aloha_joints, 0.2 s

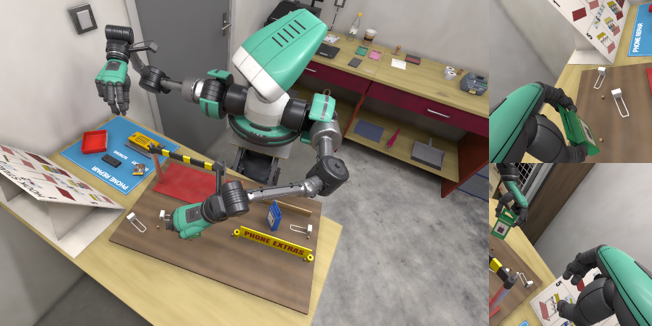R joints 152 102 -85 118 106 -85 4, 381 -385 322, 33 11 -94, 89 31 35, 30, tips 14 25 124, 24 69 125, 6 70 125, -10 40 66, -22 39 59. L joints 105 12 -72 61 102 -73 -8, 591 -80 169, -19 -12 -98, -50 87 -1, 47, tips 15 -14 124, 24 -76 125, 6 -76 126, -10 -42 56, -22 -42 51. Torso joints 185. Base. Camera 869 113 808, -64 -14 -75, -30 95 8
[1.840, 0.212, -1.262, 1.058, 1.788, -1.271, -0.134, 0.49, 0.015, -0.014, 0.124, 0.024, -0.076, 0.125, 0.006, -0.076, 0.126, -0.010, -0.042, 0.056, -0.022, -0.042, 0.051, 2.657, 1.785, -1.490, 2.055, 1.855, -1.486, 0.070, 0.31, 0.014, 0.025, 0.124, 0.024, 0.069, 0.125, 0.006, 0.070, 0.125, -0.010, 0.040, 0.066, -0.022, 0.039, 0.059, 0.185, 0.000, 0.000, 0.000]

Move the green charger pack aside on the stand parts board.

[1.776, 0.268, -1.199, 1.002, 1.868, -1.415, -0.449, 0.33, 0.016, -0.026, 0.123, 0.023, -0.070, 0.125, 0.006, -0.070, 0.124, -0.011, -0.042, 0.057, -0.021, -0.041, 0.052, 2.657, 1.785, -1.490, 2.055, 1.855, -1.486, 0.070, 0.31, 0.015, 0.025, 0.124, 0.024, 0.069, 0.125, 0.006, 0.070, 0.125, -0.010, 0.040, 0.065, -0.021, 0.039, 0.059, 0.185, 0.000, 0.000, 0.000]
